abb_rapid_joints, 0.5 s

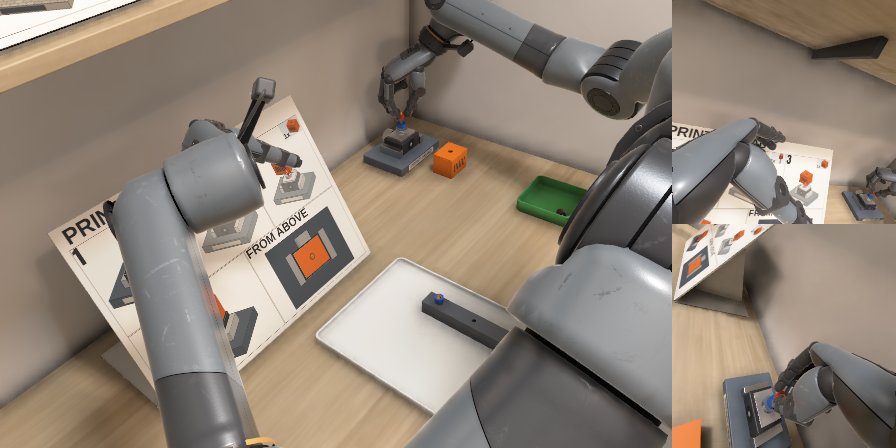R joints 33 31 5 65 56 -77 -49, 663 -375 109, 1 3 -100, 73 68 3, 4, tips 17 36 123, 24 57 125, 6 57 124, -14 43 56. L joints 12 51 -9 114 -112 44 -126, 557 107 308, 16 -81 -56, -99 -16 -5, 96, tips 17 13 122, 29 -106 123, 6 -107 125, -18 -107 121. Torso joints 721. Base. Camera 56 504 684, 53 -57 -63, -77 -63 -7
T_ROB_R: MoveAbsJ [33.4,31.4,4.7,65.2,56.1,-77.3,-49.3], vmax, fine, tool0;
T_ROB_R: g_MoveTo 4.4;
T_ROB_R: Set_thumb [17.0,36.1,123.1];
T_ROB_R: Set_index [24.4,57.3,124.7];
T_ROB_R: Set_middle [5.6,56.7,124.1];
T_ROB_R: Set_ring [-13.6,42.8,56.4];
T_ROB_L: MoveAbsJ [12.3,51.4,-8.6,113.5,-111.8,44.2,-126.5], vmax, fine, tool0;
T_ROB_L: g_MoveTo 96.0;
T_ROB_L: Set_thumb [16.9,12.7,122.0];
T_ROB_L: Set_index [29.1,-106.0,123.5];
T_ROB_L: Set_middle [5.6,-106.9,124.6];
T_ROB_L: Set_ring [-18.0,-107.0,121.0];
Set_torso [721.4];
Set_base [0.0,0.0,0.0];

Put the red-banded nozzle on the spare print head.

T_ROB_R: MoveAbsJ [33.0,31.1,4.5,64.8,56.1,-76.6,-49.8], vmax, fine, tool0;
T_ROB_R: g_MoveTo 0.0;
T_ROB_R: Set_thumb [18.9,49.3,118.7];
T_ROB_R: Set_index [23.4,49.3,121.7];
T_ROB_R: Set_middle [5.6,50.9,121.3];
T_ROB_R: Set_ring [-13.3,42.3,56.5];
T_ROB_L: MoveAbsJ [12.3,51.4,-8.6,113.5,-111.7,44.2,-126.6], vmax, fine, tool0;
